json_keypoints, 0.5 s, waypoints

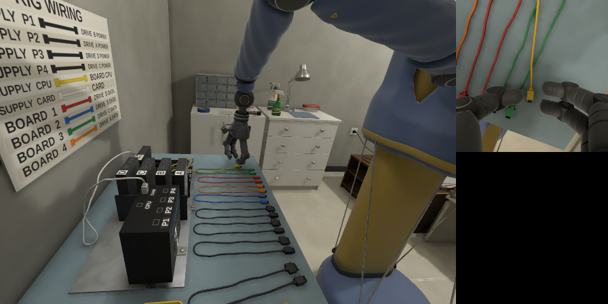R -164 -790 841, 1 -5 -100, -92 -40 1, 25, tips 0 -24 159, 15 23 160, -15 23 160. Base. Camera 622 -898 1231, -91 9 -41, 6 100 7
{"arm": {"points": [-165.8, -784.7, 961.2, -143.5, -781.3, 841.2, -184.7, -799.1, 841.5], "thumb": [0.0, -24.3, 158.8], "index": [15.2, 23.2, 159.8], "middle": [-15.2, 23.0, 159.8]}, "base": [0.0, 0.0, 0.000]}

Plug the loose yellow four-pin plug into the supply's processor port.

{"arm": {"points": [-169.1, -781.4, 960.0, -146.2, -777.3, 840.2, -186.4, -796.3, 840.1], "thumb": [0.0, -24.3, 158.9], "index": [15.2, 22.6, 159.1], "middle": [-15.2, 23.2, 159.8]}}
